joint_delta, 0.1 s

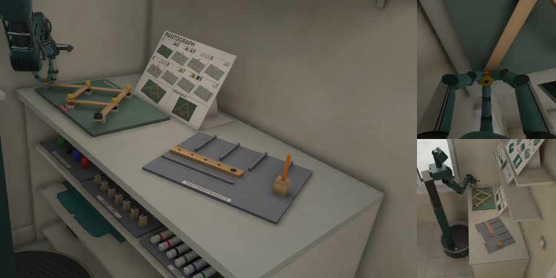R joints -42 27 83 -12 -71 -163, 472 329 841, 0 0 -100, -90 -43 0, 24, tips 0 -19 153, 17 10 153, -19 11 153. Torso joints 671. Base. Camera -629 -916 1393, 82 38 -43, 47 -88 12

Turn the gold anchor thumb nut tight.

R471523460357439736482t500509496i491495494m513492493 B500500500
